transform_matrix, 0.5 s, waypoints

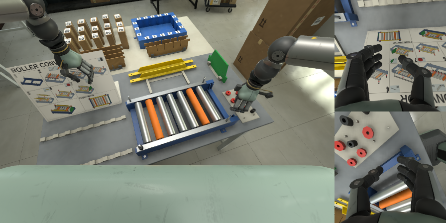R 488 -357 111, -1 1 -100, -97 26 1, 33, tips 0 -26 145, 23 24 147, 0 25 147, -23 23 146. L 568 400 215, 0 0 -100, -18 98 0, 38, tips 0 29 145, 23 -27 147, 0 -27 147, -23 -27 146. Base. Head 0 60. Camera 122 0 679, 50 0 -87, 0 -100 0
right matrix: -0.261 -0.965 -0.011 0.488 -0.965 0.261 0.008 -0.357 -0.005 0.013 -1.000 0.111; gripper: 0.033; thumb: 0.000 -0.026 0.145; index: 0.023 0.024 0.147; middle: 0.000 0.025 0.147; ring: -0.023 0.023 0.146
left matrix: -0.984 -0.178 0.001 0.568 -0.178 0.984 0.000 0.400 -0.001 0.000 -1.000 0.215; gripper: 0.038; thumb: 0.000 0.029 0.145; index: 0.023 -0.027 0.147; middle: 0.000 -0.027 0.147; ring: -0.023 -0.027 0.146
base: 0.000 0.000 0.000
head: 0.002 1.047

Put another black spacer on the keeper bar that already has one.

right matrix: -0.326 -0.945 0.001 0.505 -0.945 0.326 0.006 -0.495 -0.006 0.001 -1.000 0.075; gripper: 0.032; thumb: 0.000 -0.025 0.145; middle: 0.000 0.024 0.147; ring: -0.023 0.023 0.147
left thumb: 0.000 0.028 0.145
